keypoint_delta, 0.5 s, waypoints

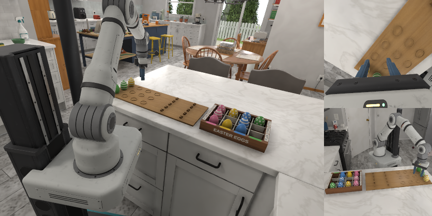R -99 380 1070, 1 100 0, 23 -1 -97, 50. Base. Camera 475, 3 48 87, 100 -6 0

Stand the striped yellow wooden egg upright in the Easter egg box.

R426501548498499501498500501 B500500500
